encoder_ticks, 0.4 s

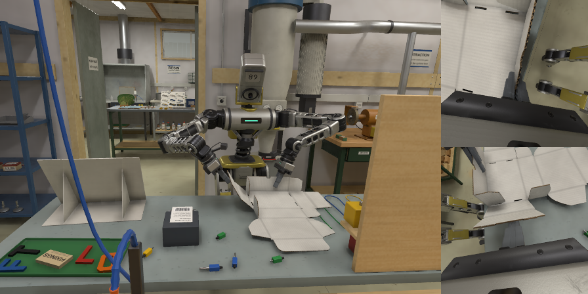R joints 56 52 -48 91 103 -82 -58, 478 -196 133, 2 64 -77, 100 -2 0, 0. L joints 95 40 -112 117 87 -48 -16, 388 57 64, 8 -40 -91, -100 1 -9, 3. Torso joints 396. Base. Camera 1518 -404 550, -96 16 -25, 16 99 2
2688,2641,1501,3083,3225,1111,1386,0,3134,2506,779,3378,3035,1499,1870,3,396,0,0,2048

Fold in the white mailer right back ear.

2709,2678,1514,3110,3259,1084,1402,35,3107,2469,759,3353,2989,1494,1899,0,395,0,0,2048
